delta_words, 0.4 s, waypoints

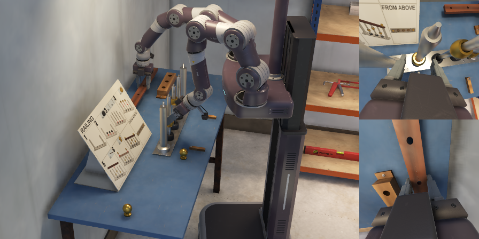R -171 1371 2448, -1 100 -1, -97 -1 23, 40. L -18 1289 2021, -56 76 32, 50 1 86, 66. Base. Camera 1415, 1 54 84, 100 -1 0

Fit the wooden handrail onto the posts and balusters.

R right 47 up 93 near 99 tipaway 0 close 10 L right 6 up 136 near 39 tipnear 2 ccw 5 tipright 5 B500500500
